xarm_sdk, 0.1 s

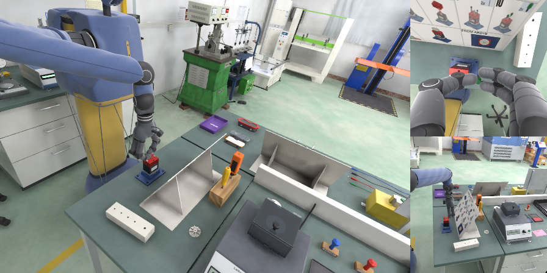R 673 -289 186, 8 -2 -100, 8 -100 2, 2, tips 0 -14 159, 15 8 159, -15 13 161. Base. Camera 1223 -785 826, -40 72 -57, 80 57 15
arm.set_servo_cartesian([672.7, -289.2, 186.1, 178.6, -4.3, 4.6])
arm.set_gripper_position(13)
arm.move_thumb(0.0, -14.0, 159.0)
arm.move_index(15.2, 8.4, 158.9)
arm.move_middle(-15.2, 13.2, 160.6)
base.move(0.0, 0.0, 0.0)

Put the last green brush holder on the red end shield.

arm.set_servo_cartesian([665.2, -247.1, 172.7, 179.3, -0.7, 10.1])
arm.set_gripper_position(1)
arm.move_thumb(0.0, -11.3, 157.6)
arm.move_index(15.2, 8.1, 158.7)
arm.move_middle(-15.2, 9.2, 158.6)
base.move(0.0, -0.1, 0.0)
